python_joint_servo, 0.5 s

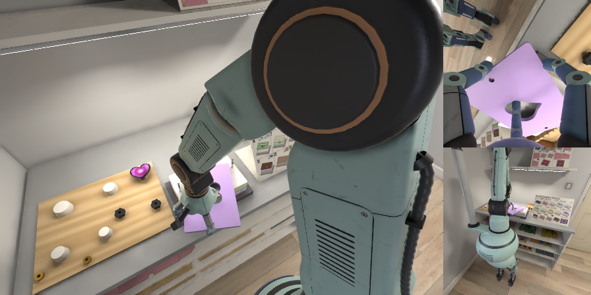R joints -17 12 134 -3 29 15, 322 101 969, 0 1 -100, 100 6 0, 92, tips 0 -53 147, 49 25 147, -49 26 147. Torso joints 308. Base. Head -27 46. Camera 42 174 1561, 62 -31 -72, -45 -89 0
arm.servo_j([-0.296, 0.206, 2.330, -0.046, 0.510, 0.270])
arm.gripper.move(0.092)
arm.move_thumb(0.000, -0.053, 0.147)
arm.move_index(0.049, 0.025, 0.147)
arm.move_middle(-0.049, 0.026, 0.147)
torso.move(0.308)
base.move(0.000, 0.000, 0.000)
head.move(-0.469, 0.806)

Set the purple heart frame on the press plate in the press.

arm.servo_j([-0.221, 0.107, 2.262, -0.024, 0.675, -0.083])
arm.gripper.move(0.078)
arm.move_thumb(0.000, -0.028, 0.143)
arm.move_index(0.010, 0.009, 0.137)
arm.move_middle(-0.009, 0.006, 0.136)
head.move(-0.469, 0.808)
